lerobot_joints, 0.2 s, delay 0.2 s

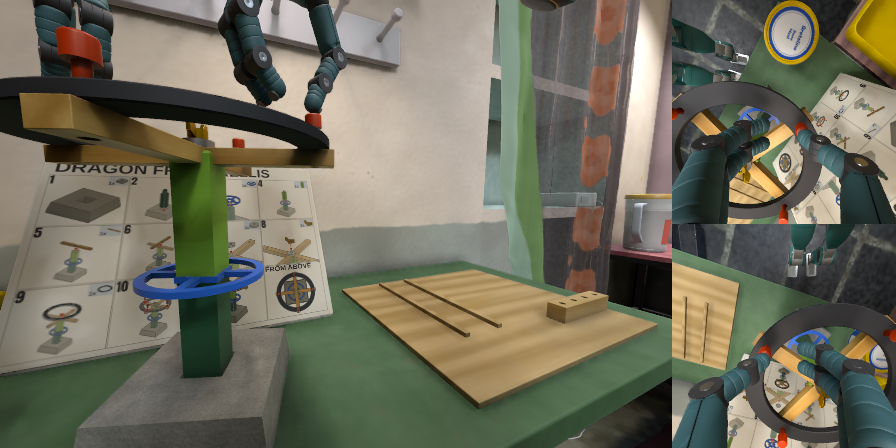R joints 123 72 -75 107 -59 102 153, 388 -183 328, 1 -1 -100, -3 100 -1, 29, tips 0 -24 145, 12 23 147, -12 22 147. L joints 139 25 -106 52 -43 92 60, 507 -31 329, 1 0 -100, 98 20 1, 30, tips 0 24 145, 12 -23 146, -12 -23 146. Torso joints 472. Base. Head -40 6. Camera 178 -59 230, 76 -64 -10, -64 -76 0
{"right_j1.pos": 122.7, "right_j2.pos": 71.9, "right_j3.pos": -75.1, "right_j4.pos": 107.0, "right_j5.pos": -58.9, "right_j6.pos": 101.6, "right_j7.pos": 153.4, "right_grip.pos": 23, "right_thumb_x.pos": 0.0, "right_thumb_y.pos": -23.9, "right_thumb_z.pos": 145.1, "right_index_x.pos": 11.5, "right_index_y.pos": 22.6, "right_index_z.pos": 146.8, "right_middle_x.pos": -11.5, "right_middle_y.pos": 22.5, "right_middle_z.pos": 147.0, "left_j1.pos": 138.8, "left_j2.pos": 25.3, "left_j3.pos": -106.5, "left_j4.pos": 52.3, "left_j5.pos": -42.7, "left_j6.pos": 92.4, "left_j7.pos": 60.2, "left_grip.pos": 24, "left_thumb_x.pos": 0.0, "left_thumb_y.pos": 23.7, "left_thumb_z.pos": 145.1, "left_index_x.pos": 11.5, "left_index_y.pos": -23.2, "left_index_z.pos": 146.3, "left_middle_x.pos": -11.5, "left_middle_y.pos": -23.1, "left_middle_z.pos": 146.4, "t1.pos": 471.6, "forward.pos": 0.0, "left.pos": 0.0, "turn_left.pos": 0.0, "pan.pos": -40.1, "tilt.pos": 6.0}

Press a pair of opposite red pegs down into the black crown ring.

{"right_j1.pos": 121.0, "right_j2.pos": 72.3, "right_j3.pos": -75.2, "right_j4.pos": 107.0, "right_j5.pos": -60.0, "right_j6.pos": 100.7, "right_j7.pos": 150.5, "right_grip.pos": 24, "right_thumb_x.pos": 0.0, "right_thumb_y.pos": -24.4, "right_thumb_z.pos": 145.3, "right_index_x.pos": 11.5, "right_index_y.pos": 22.7, "right_index_z.pos": 146.8, "right_middle_x.pos": -11.5, "right_middle_y.pos": 22.6, "right_middle_z.pos": 147.0, "left_j1.pos": 138.5, "left_j2.pos": 25.7, "left_j3.pos": -107.1, "left_j4.pos": 54.6, "left_j5.pos": -42.7, "left_j6.pos": 90.9, "left_j7.pos": 63.2, "left_grip.pos": 23, "left_thumb_x.pos": 0.0, "left_thumb_y.pos": 23.6, "left_thumb_z.pos": 145.1, "left_index_x.pos": 11.5, "left_index_y.pos": -23.4, "left_index_z.pos": 146.2, "left_middle_x.pos": -11.5, "left_middle_y.pos": -22.5, "left_middle_z.pos": 146.3, "t1.pos": 471.3, "forward.pos": 0.0, "left.pos": -0.2, "turn_left.pos": 0.0, "pan.pos": -40.1, "tilt.pos": 6.0}
